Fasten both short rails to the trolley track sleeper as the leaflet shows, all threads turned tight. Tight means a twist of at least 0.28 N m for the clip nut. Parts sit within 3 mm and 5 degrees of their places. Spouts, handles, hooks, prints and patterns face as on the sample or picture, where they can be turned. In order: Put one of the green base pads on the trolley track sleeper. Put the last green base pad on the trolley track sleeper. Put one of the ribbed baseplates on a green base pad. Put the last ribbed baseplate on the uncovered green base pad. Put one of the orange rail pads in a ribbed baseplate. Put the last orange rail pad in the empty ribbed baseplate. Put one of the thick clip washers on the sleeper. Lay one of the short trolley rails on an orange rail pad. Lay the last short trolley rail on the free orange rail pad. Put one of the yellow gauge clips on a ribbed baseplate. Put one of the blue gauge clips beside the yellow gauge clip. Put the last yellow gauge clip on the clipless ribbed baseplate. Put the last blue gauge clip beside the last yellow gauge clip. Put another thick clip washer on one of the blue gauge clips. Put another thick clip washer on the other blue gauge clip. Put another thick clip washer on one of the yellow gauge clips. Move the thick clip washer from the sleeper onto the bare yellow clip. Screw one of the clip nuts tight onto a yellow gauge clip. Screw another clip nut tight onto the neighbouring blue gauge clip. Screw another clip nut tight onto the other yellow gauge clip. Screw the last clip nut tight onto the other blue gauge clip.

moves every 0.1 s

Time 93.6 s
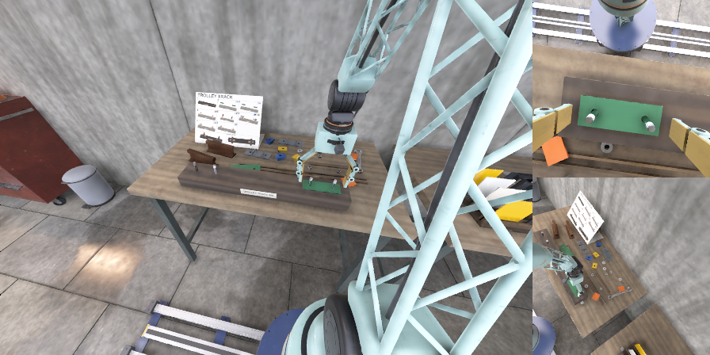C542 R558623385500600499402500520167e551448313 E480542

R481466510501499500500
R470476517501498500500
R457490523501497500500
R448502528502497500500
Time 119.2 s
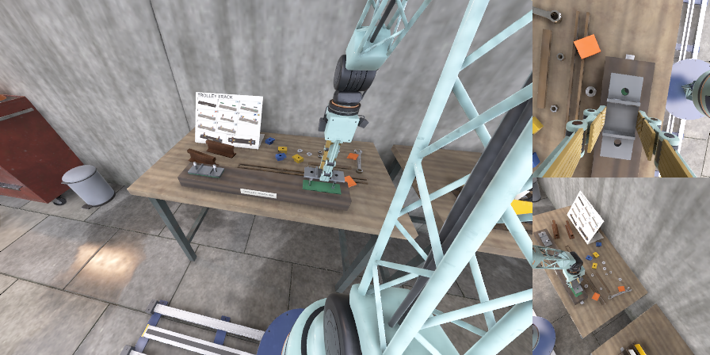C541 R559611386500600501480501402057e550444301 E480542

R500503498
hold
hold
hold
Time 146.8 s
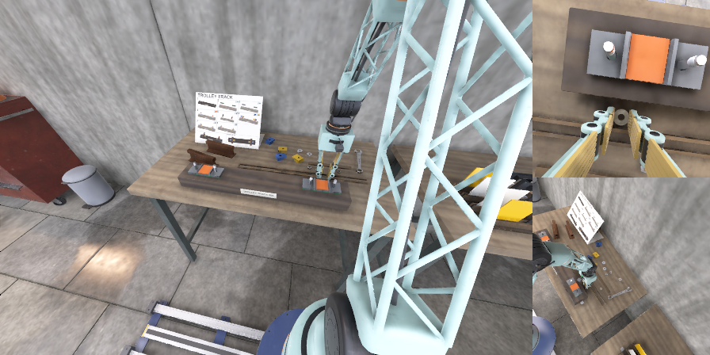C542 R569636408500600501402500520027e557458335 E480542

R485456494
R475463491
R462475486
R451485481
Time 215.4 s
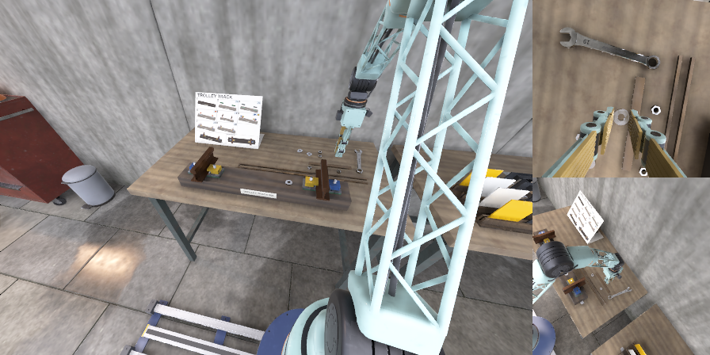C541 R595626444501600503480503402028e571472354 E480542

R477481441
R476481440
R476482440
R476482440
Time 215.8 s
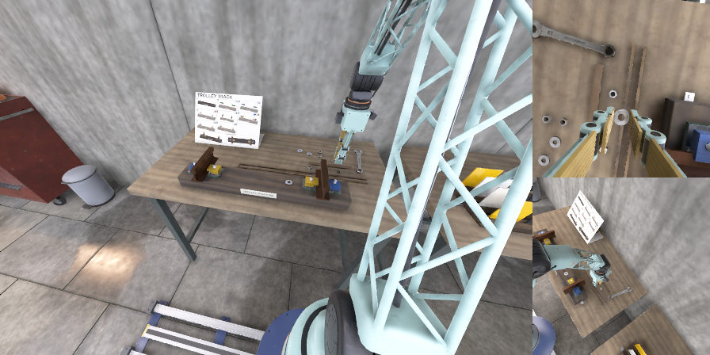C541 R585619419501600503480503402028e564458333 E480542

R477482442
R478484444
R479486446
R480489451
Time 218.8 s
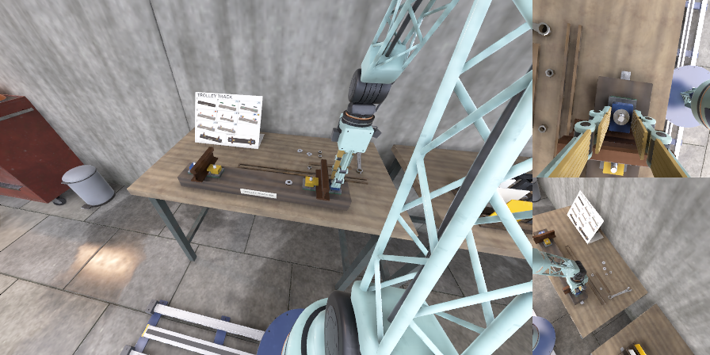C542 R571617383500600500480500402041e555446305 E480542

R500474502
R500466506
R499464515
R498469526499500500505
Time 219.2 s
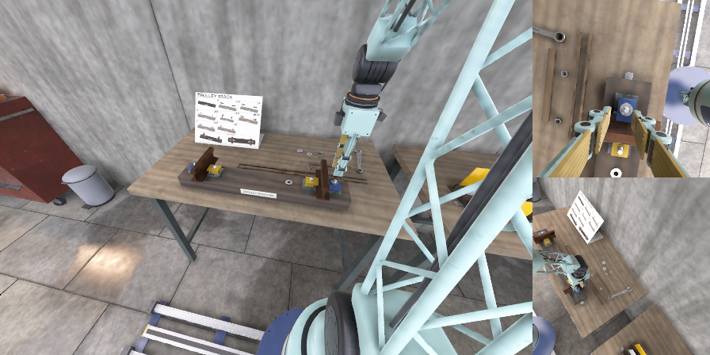C541 R571603387500600501480501402041e553443298 E480542

R497481541
R496493553
R495503561
R495508562
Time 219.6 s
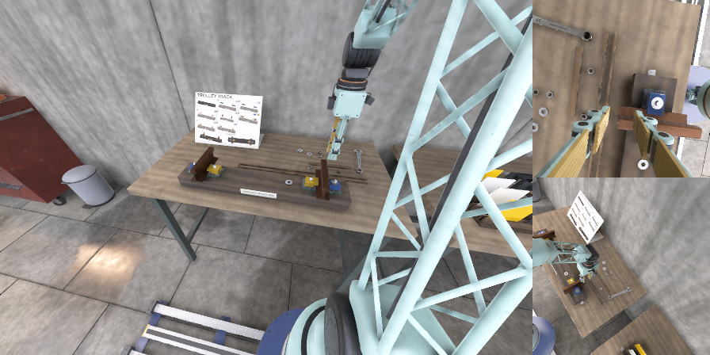C541 R569600409500600498480498402046e553447311 E480542

R495510563
R495511563
R495511563
R495511563
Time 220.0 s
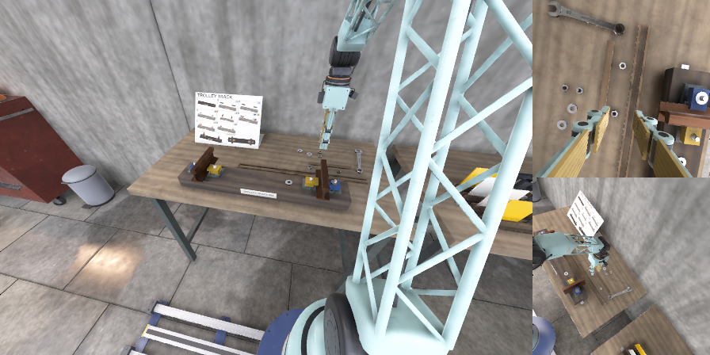C541 R567604434500600497480497402046e554457334 E480542

R495511563
R495513562
R496521558
R496530551
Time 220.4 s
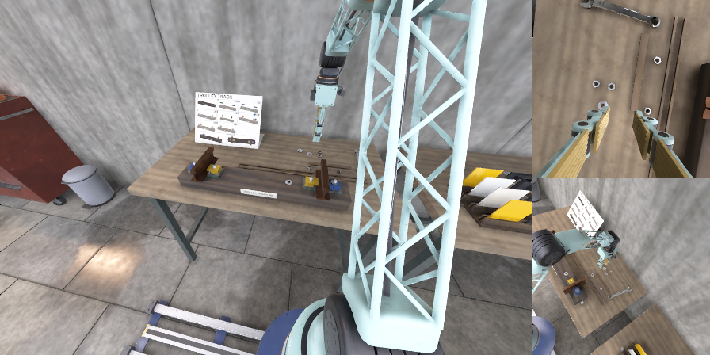C541 R565611459500600497480497402046e555470354 E480542

R497540538
R498545525
R499543514
R500535506
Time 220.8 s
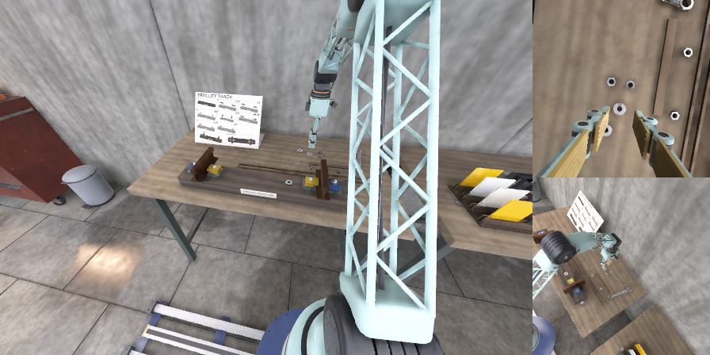C542 R564628468500600498480498402046e555482368 E480542

R500524502
R500515501
R500507500
hold
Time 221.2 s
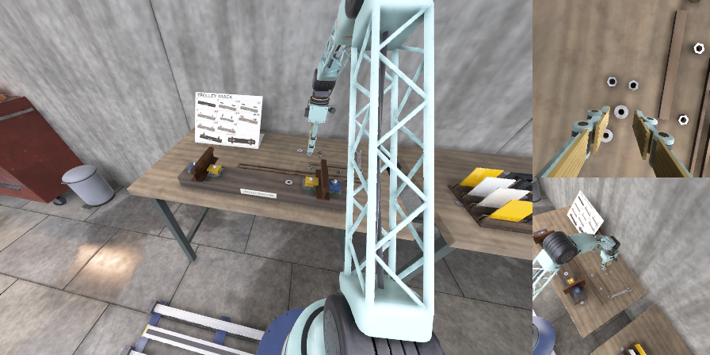C541 R565633469500600499480499402046e555484371 E480542

hold
hold
R500505500
R500510500
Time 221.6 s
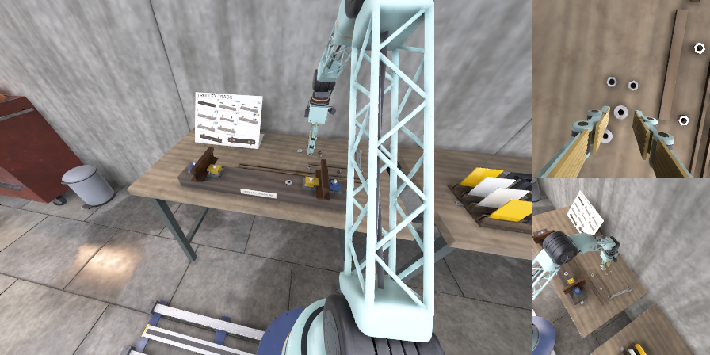C541 R565634469500600500480500402046e555484371 E480542

R500516500
R500518500
R500516500
R500511500
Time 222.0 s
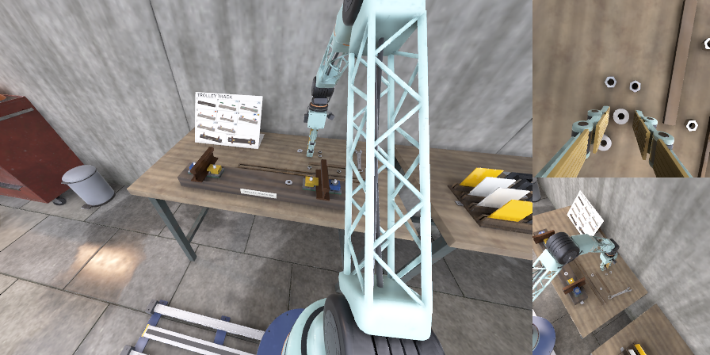C542 R565641469500600499480499402046e556487374 E480542

R500505500
hold
hold
R500500500500500500460
R500500500500500500460
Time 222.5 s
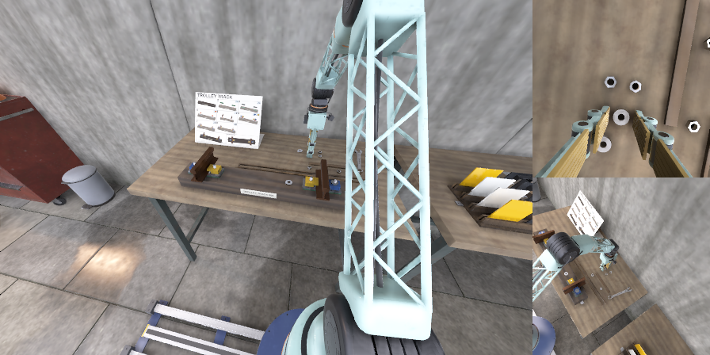C541 R565642469500600500480500402046e556487374 E480542

R500500500500500500460
R500500500500500500460
R500500500500500500471
hold
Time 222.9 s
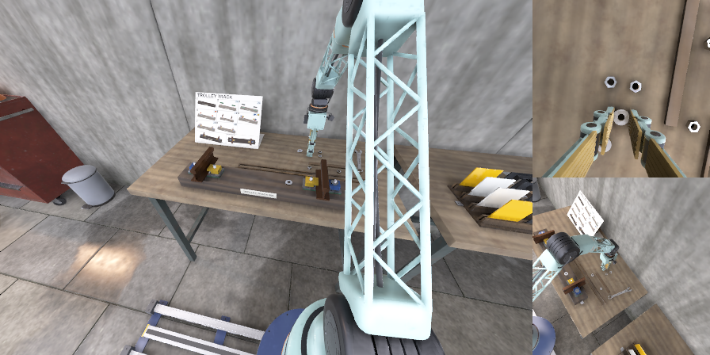C541 R565642469500600500480500402028e556487374 E480542

hold
hold
R499495500
R497490499
R489485495
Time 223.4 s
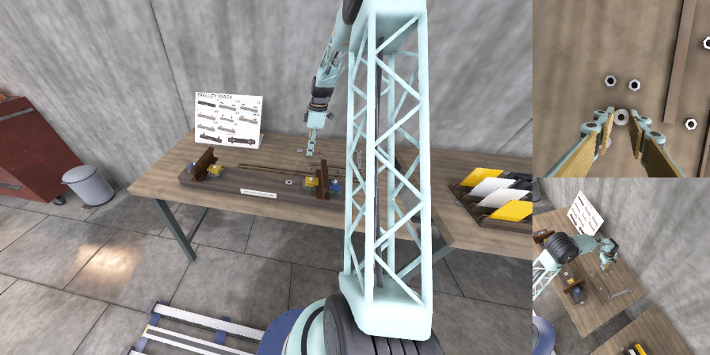C541 R564639468500600500480500402028e555486373 E480542

R478483492
R467482488
R460481485
R455482482
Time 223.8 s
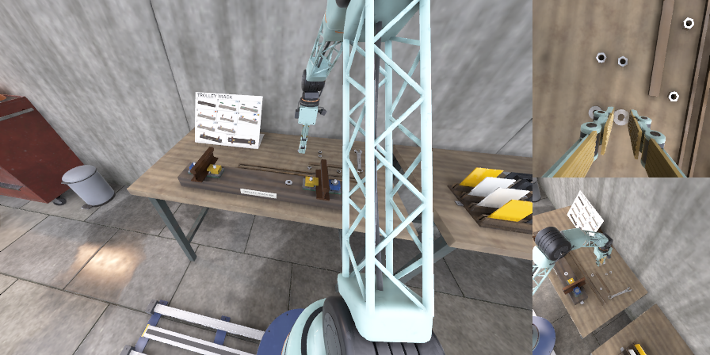C541 R549632463501600501480501402028e548480367 E480542

R452482482
R448482480
R445481479
R443480478
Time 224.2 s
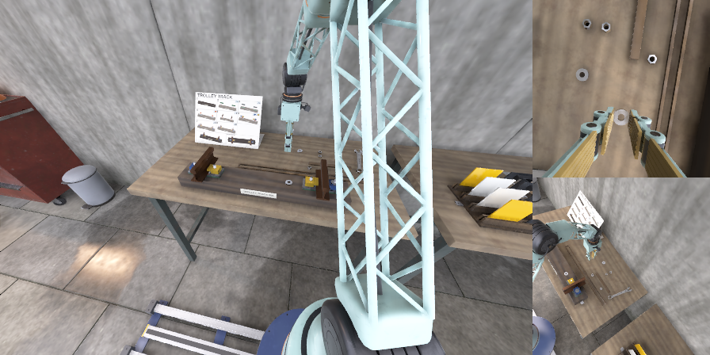C541 R527624454501600501480501402028e537473358 E480542

R442481478
R441481478
R440481478
R440481477
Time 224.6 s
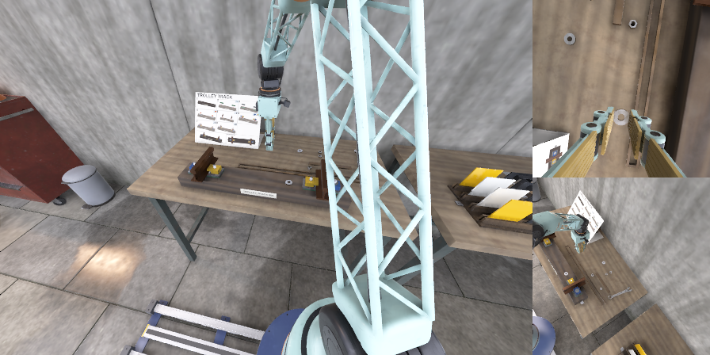C541 R502616445501600501480501402028e525468349 E480542

R440481477
R441481477
R441481478
R440481478
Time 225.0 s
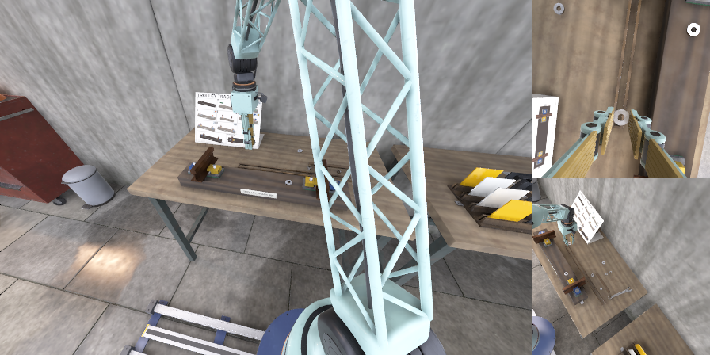C541 R478608436502600501480501402028e515464341 E480542

R440481477
R440481478
R441481478
R440483478
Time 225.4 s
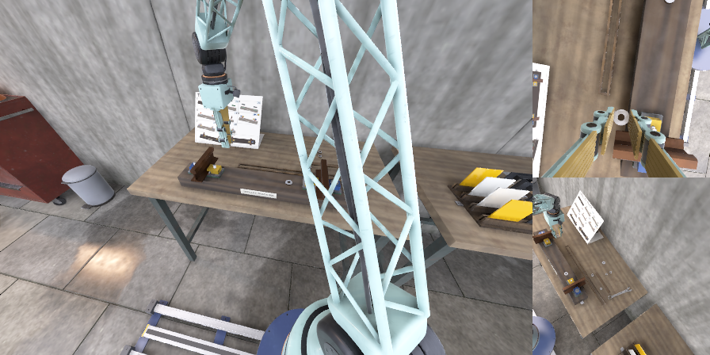C541 R453600426502600501480501402028e504463334 E480542

R439486478
R439493477
R441500478
R449512481
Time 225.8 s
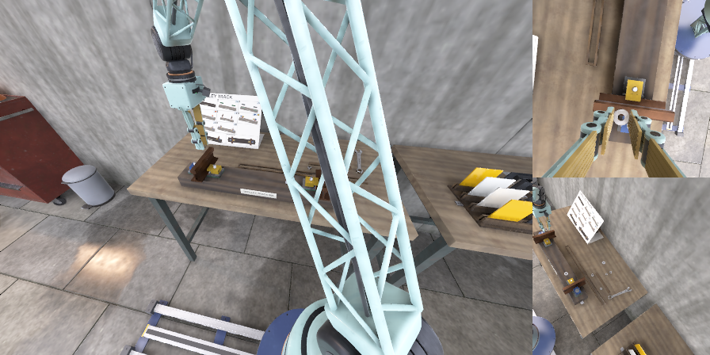C541 R428597417502600500480501402028e493465330 E480542

R460523485
R475532491
R487532496
R496526499
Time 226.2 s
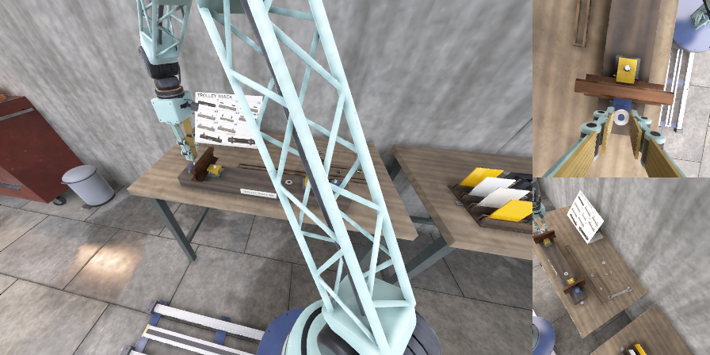C541 R419610413501600500480500402028e484470332 E480542

R499517501
R501507501
R500502500
hold
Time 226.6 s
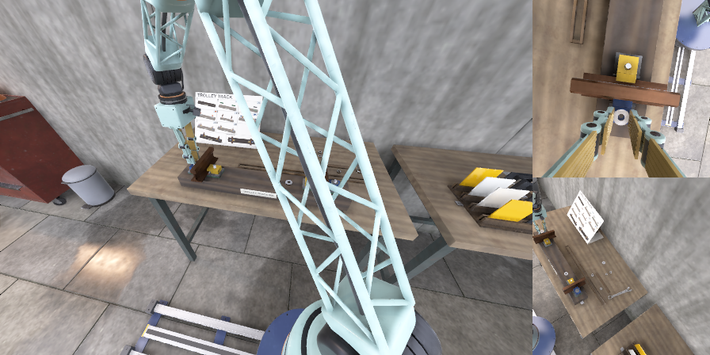C541 R419613414500600500480500402028e484471334 E480542

hold
R500503500
R500505500
R500507500
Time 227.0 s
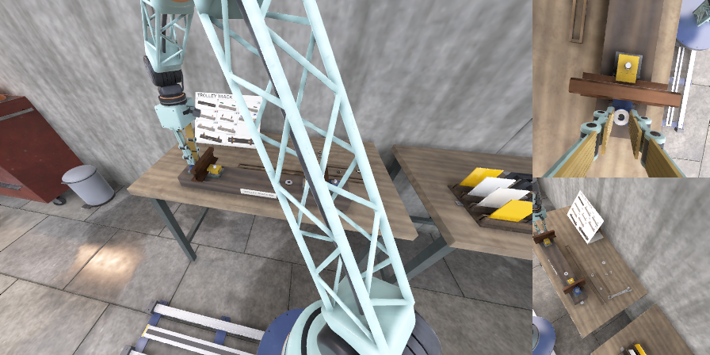C541 R419614414500600500480500402028e483471334 E480542

R500507500
R500508501
R500509501
R500509500
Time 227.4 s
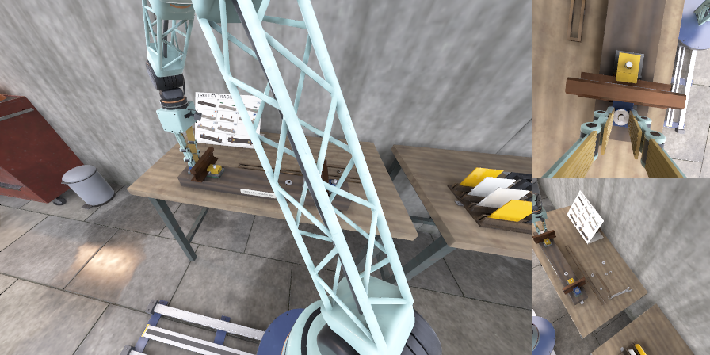C541 R419617414500600500480500402028e482472335 E480542

R500507500
hold
hold
R500501500500500500513
hold
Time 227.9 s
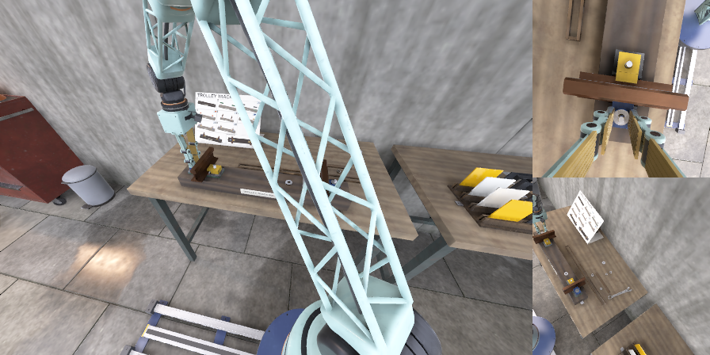C541 R419619414500600500480500402028e482472336 E480542

hold
hold
hold
hold
R500493500
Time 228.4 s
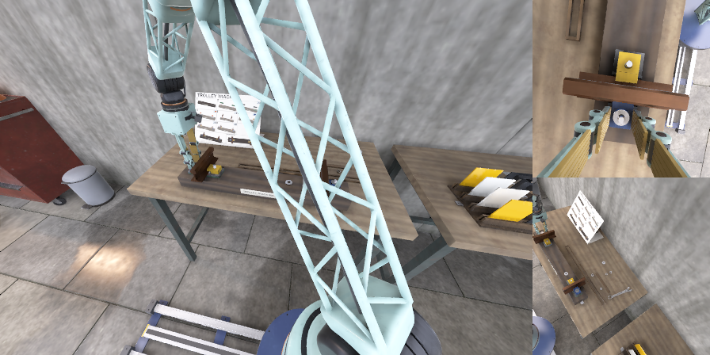C541 R419619414500600500480500402041e482473336 E480542

R500484500
R501469500
R504458502
R512454505
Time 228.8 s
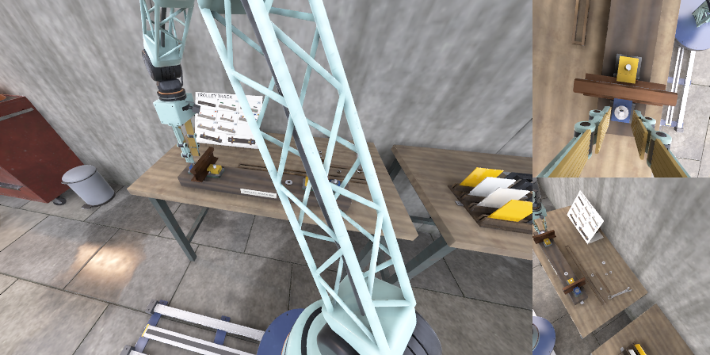C541 R419607414500600500480500402041e485469332 E480542

R521458510500500500505
R533474516
R544489522
R552506526
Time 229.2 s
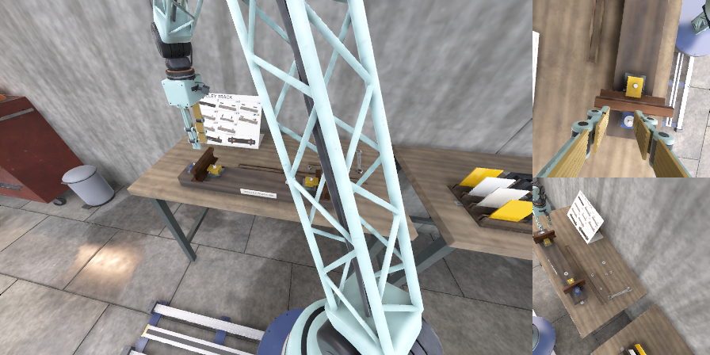C541 R432595420499600500480500402046e495464331 E480542

R556514528
R558519528
R559520529
R559519528
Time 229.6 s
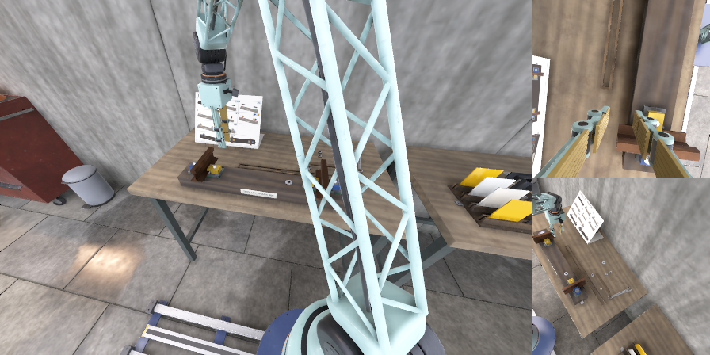C541 R456602432499600499480499402046e505465338 E480542

R559519529
R558519528
R559520528
R558520528
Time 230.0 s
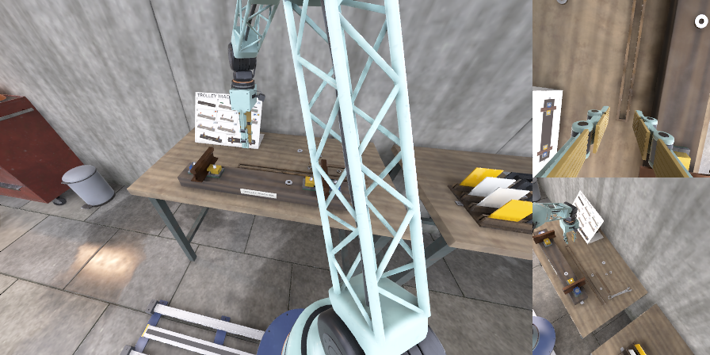C541 R480610443498600499480499402046e515468347 E480542

R559520529
R558520529
R558520529
R558519528
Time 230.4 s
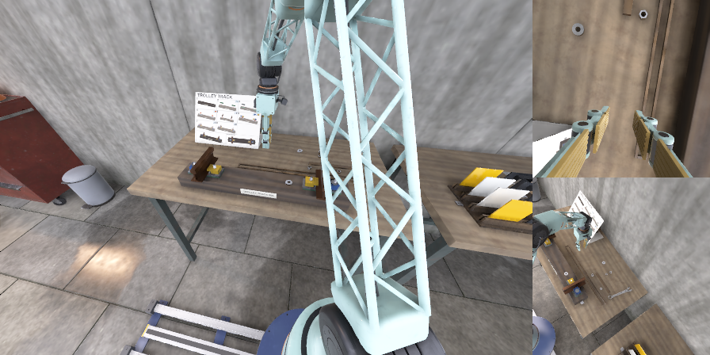C541 R505618455498600499480498402046e526473357 E480542

R559520529
R559520529
R558520529
R556519527
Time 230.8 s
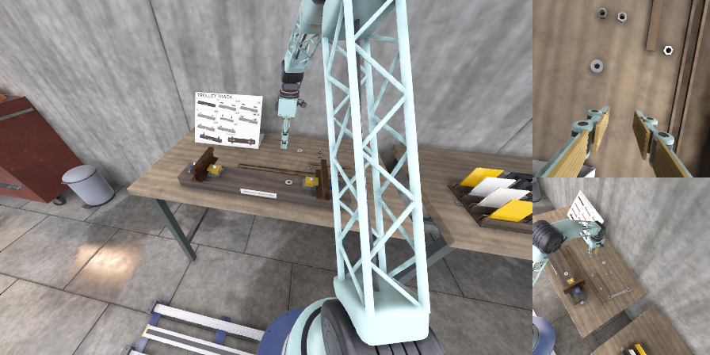C541 R529626467498600499480498402046e538480367 E480542

R552517526
R544515522
R535512517
R523509512
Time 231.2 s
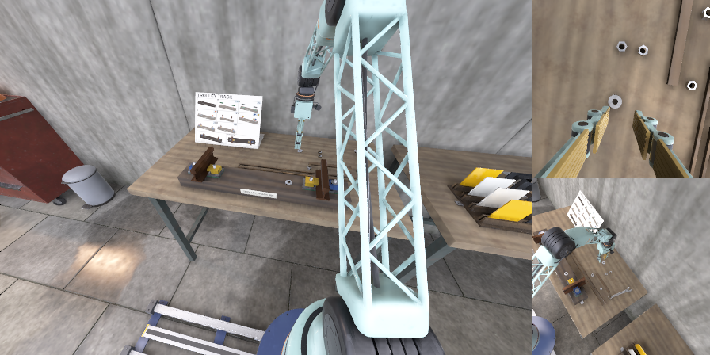C541 R548632476498600499480498402046e547488375 E480542

R514506508
R506502504
hold
hold
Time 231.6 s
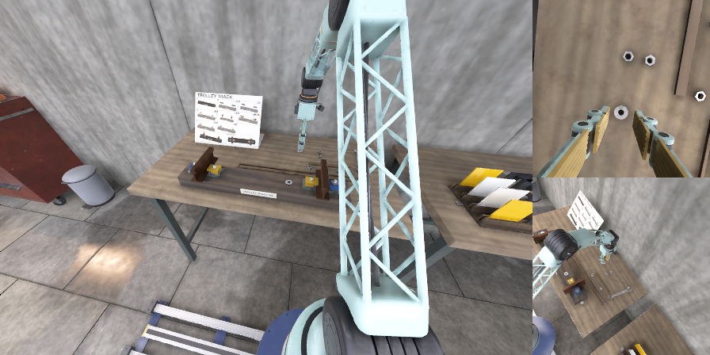C541 R552633478499600500480499402046e549489376 E480542

hold
hold
R500505500
R500510500
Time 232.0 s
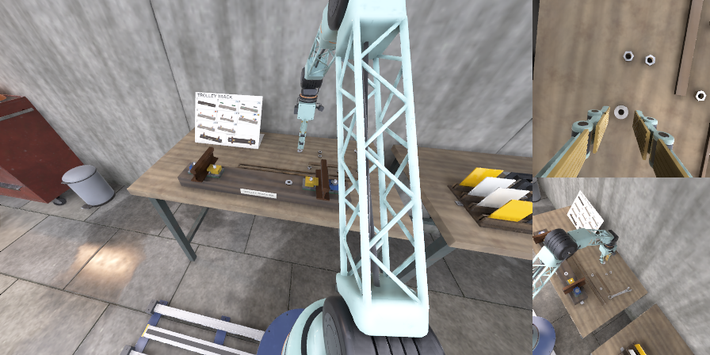C541 R552634478500600500480500402046e549489376 E480542

R500516500
R500518500
R500516501
R500510500
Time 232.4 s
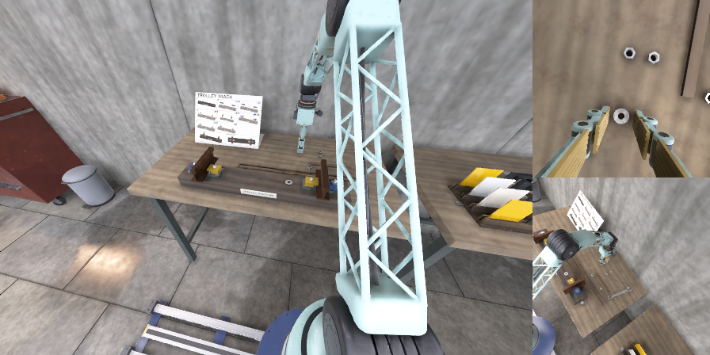C542 R552641478500600500480500402046e549492379 E480542

R500505499
hold
hold
hold
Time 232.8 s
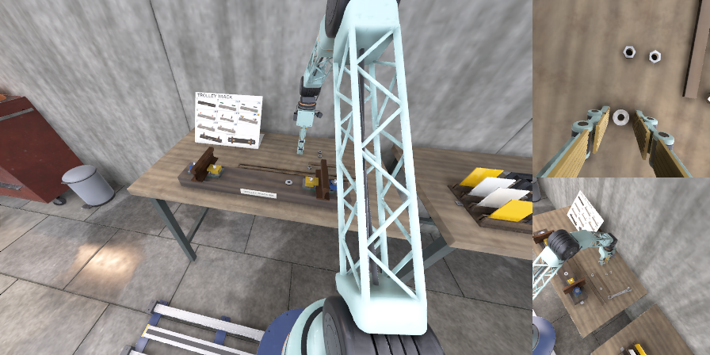C541 R552642478500600500480500402046e549492379 E480542

R500500500500500500460
R500500500500500500460
R500500500500500500460
R500500501500500500460
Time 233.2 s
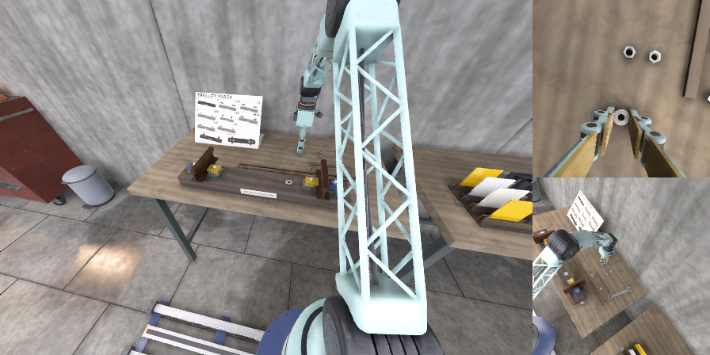C541 R552642478500600500480500402027e549492379 E480542

hold
R500500500
hold
hold
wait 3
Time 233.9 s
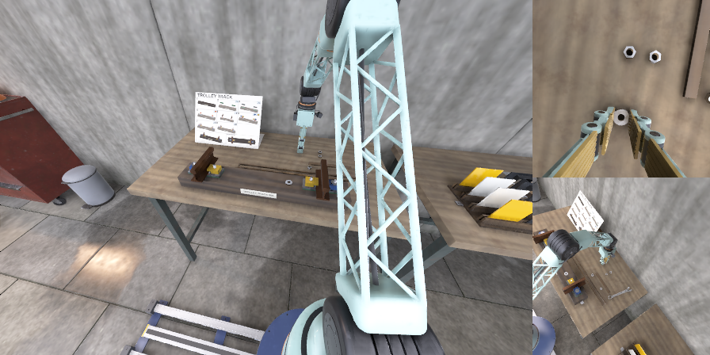C541 R552642478500600500480500402027e549492379 E480542

R499495500
R497490498
R489485492
R479484486
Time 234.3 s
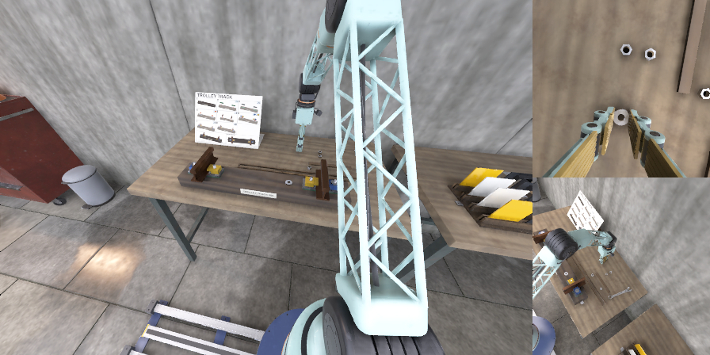C542 R549638476500600500480500402027e548490377 E480542

R469483481
R462485477
R457486473
R453485470
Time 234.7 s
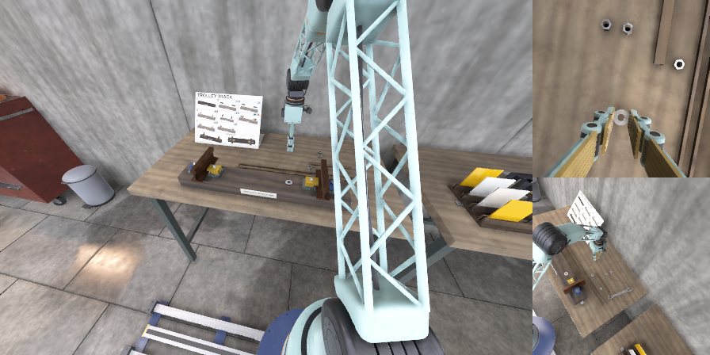C541 R533632466501600501480501402027e539481369 E480542

R450485468
R448485467
R446486465
R445485465
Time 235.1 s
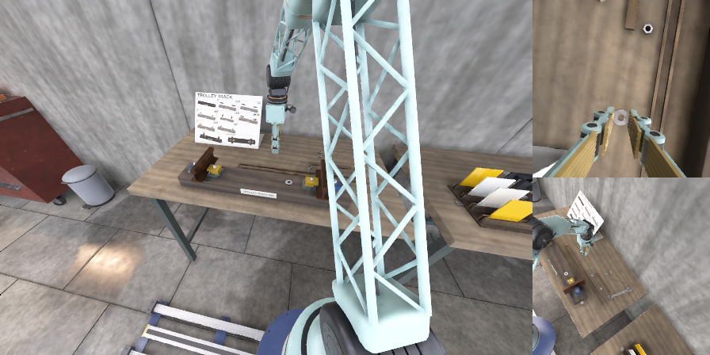C541 R511625452501600502480502402027e528473357 E480542

R444485465
R444485465
R444485465
R444486465
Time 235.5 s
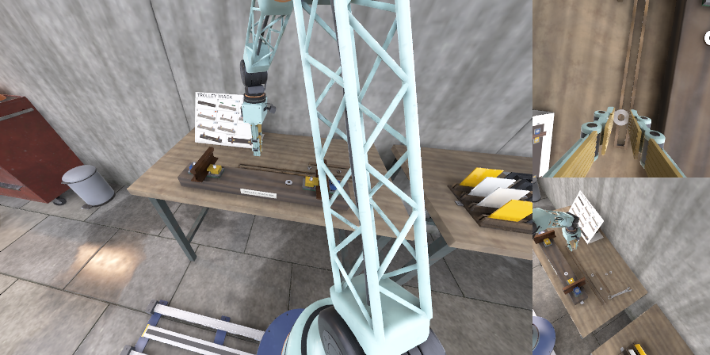C541 R487619437501600502480502402027e518467346 E480542

R444486464
R444486465
R446486466
R448488468
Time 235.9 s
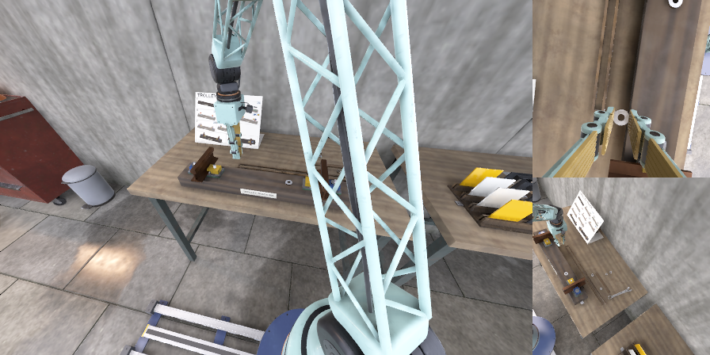C541 R464613423501600501480502402027e508463335 E480542

R451491469
R454492472
R461495476
R468499481
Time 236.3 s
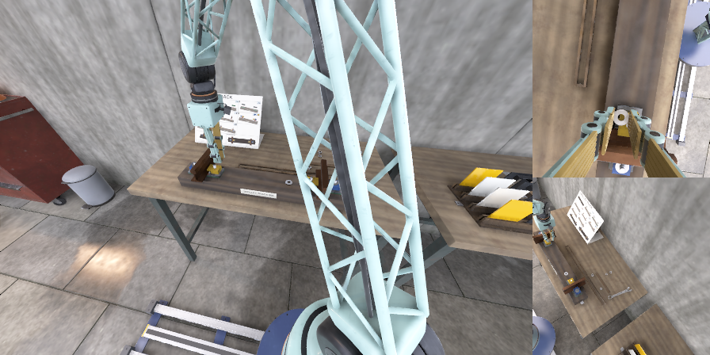C541 R447611411501600501480501402027e500461329 E480542

R479504488
R489506494
R497505499
hold
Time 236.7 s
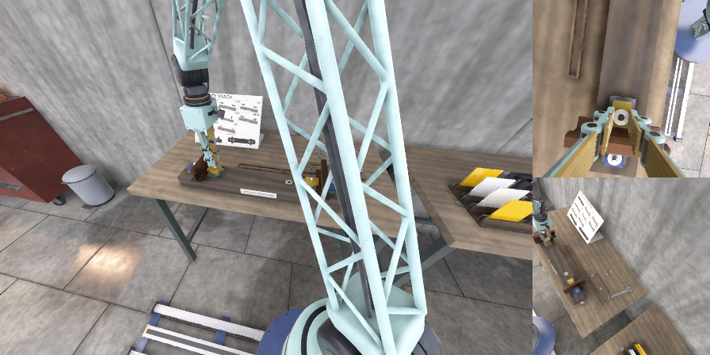C541 R442613409500600500480500402027e497462328 E480542

R500500500
hold
hold
R500502500
